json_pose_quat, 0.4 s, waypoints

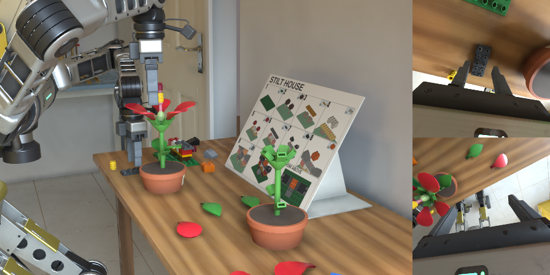R 362 -177 280, 0 0 -100, 0 -100 0, 110. L 311 135 39, 0 0 -100, 33 -94 0, 47. Base. Camera 338 -1297 475, 12 96 -26, 99 -13 -2
{"right": {"position": [0.362, -0.177, 0.280], "rotation": [0.000, 1.000, 0.000, 0.000], "gripper": 0.110}, "left": {"position": [0.311, 0.135, 0.039], "rotation": [0.002, 0.986, 0.169, 0.000], "gripper": 0.047}, "base": [0.000, 0.000, 0.000]}

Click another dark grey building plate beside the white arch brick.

{"left": {"position": [0.311, 0.136, 0.013], "rotation": [0.001, 0.986, 0.169, 0.000]}}
